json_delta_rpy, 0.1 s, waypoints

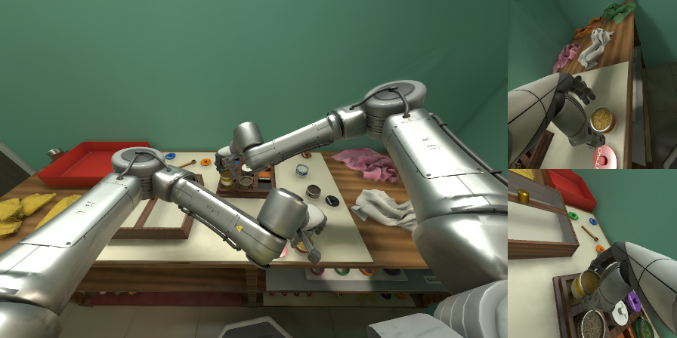R 637 13 102, 0 0 -100, 80 59 0, 47, tips 14 20 134, 26 83 136, 7 83 135, -11 47 60. L 349 -202 85, 0 0 -100, -45 89 0, 71, tips 11 -7 134, 26 -95 136, 7 -94 135, -11 -43 71. Base. Camera 139 -14 565, 74 -12 -67, -16 -99 0

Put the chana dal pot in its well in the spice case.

{"right": {"position": {"x": 0.1, "y": -0.2, "z": -30.3}, "grip": 0.31, "thumb": {"thumb_x": 0.9, "thumb_y": 16.9, "thumb_z": -3.6}, "index": {"index_x": -1.0, "index_y": -9.0, "index_z": -2.0}, "middle": {"middle_x": -0.1, "middle_y": -7.9, "middle_z": -2.2}, "ring": {"ring_x": 0.0, "ring_y": -0.6, "ring_z": 0.1}}, "left": {"position": {"x": 0.1, "y": -0.1, "z": 0.0}, "thumb": {"thumb_x": 0.3, "thumb_y": -0.6, "thumb_z": 0.0}, "index": {"index_x": 0.0, "index_y": 0.3, "index_z": 0.0}, "middle": {"middle_x": 0.0, "middle_y": 0.4, "middle_z": 0.0}, "ring": {"ring_x": 0.0, "ring_y": 0.0, "ring_z": 0.1}}, "base": {"forward": 0.3, "left": -0.4, "turn_left": 0.0}}
